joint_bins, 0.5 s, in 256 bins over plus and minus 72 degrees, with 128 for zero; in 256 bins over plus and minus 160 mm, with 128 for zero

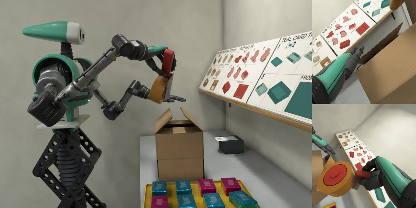R joints 18 65 18 101 109 -65 -44, 490 -369 485, 53 31 -79, 50 64 59, 16, tips 16 32 124, 21 63 125, 4 63 125, -12 59 121, -28 59 109. L joints 32 11 -47 113 -8 -78 41, 508 -33 271, 40 -7 -91, -90 17 -40, 29, tips 56 -104 74, 27 -143 97, 4 -153 102, -18 -145 97, -40 -123 85. Torso joints 366. Base. Camera 427 -1361 503, 2 99 -14, 100 -3 -6

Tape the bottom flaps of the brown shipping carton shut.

136 111 125 90 136 107 38 3 128 128 128 127 127 128 128 128 128 128 128 128 128 128 128 131 129 113 115 119 138 146 79 128 128 128 128 128 128 128 128 128 128 128 128 128 128 128 128 128 128 128
